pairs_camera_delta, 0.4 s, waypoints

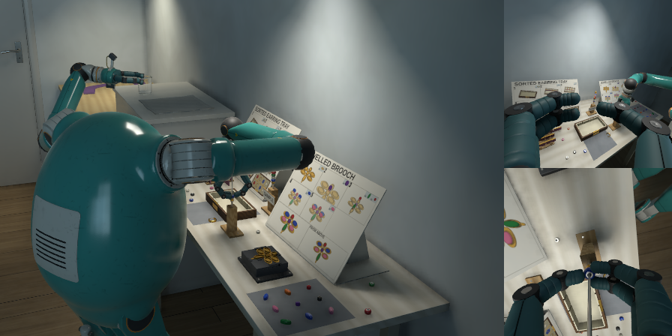R -63 96 1852, -1 94 35, -98 6 -19, 6, tips 0 -13 129, 12 11 131, -12 10 130. L -394 -315 2048, 98 14 -11, -14 23 -96, 21, tips 0 20 129, 12 -18 130, -12 -18 130. Base. Camera 846, 2 -94 -34

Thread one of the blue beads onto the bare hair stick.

R: position x=+0 y=+0 z=+0 grip=+7 thumb thumb_x=+0 thumb_y=-4 thumb_z=+1 index index_x=+0 index_y=+4 index_z=+0 middle middle_x=+0 middle_y=+4 middle_z=+0 | L: position x=+0 y=-1 z=+0 grip=-1 thumb thumb_x=+0 thumb_y=+0 thumb_z=+0 index index_x=+0 index_y=+0 index_z=+0 middle middle_x=+0 middle_y=+0 middle_z=+0 | base forward=+0 left=+0 turn_left=+0.0
